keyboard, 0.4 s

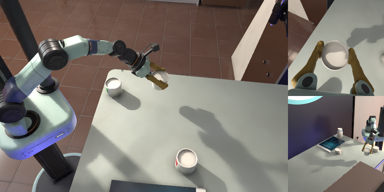R 70 650 639, 73 68 6, 8 1 -100, 67. Camera 756, 0 77 64, 100 0 0

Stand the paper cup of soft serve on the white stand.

> d2 r3 s8 x1
